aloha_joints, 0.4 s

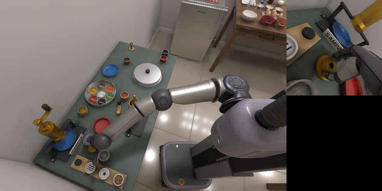R joints 88 -3 52 38 80 50 -103, 682 -9 887, 0 0 -100, 94 -34 0, 28, tips 12 18 104, 20 59 105, 5 59 105, -8 34 50. Torso joints 825. Base. Camera 437 163 1652, -2 -54 -84, -100 0 3
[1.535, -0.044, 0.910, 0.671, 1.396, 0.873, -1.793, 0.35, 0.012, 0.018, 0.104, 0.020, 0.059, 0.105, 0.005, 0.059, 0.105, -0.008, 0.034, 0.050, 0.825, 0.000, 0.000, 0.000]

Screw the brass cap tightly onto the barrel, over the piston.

[1.620, -0.002, 0.921, 0.780, 1.404, 0.911, -1.775, 0.17, 0.014, 0.039, 0.099, 0.019, 0.049, 0.103, 0.005, 0.049, 0.102, -0.008, 0.035, 0.048, 0.825, 0.000, 0.000, 0.000]
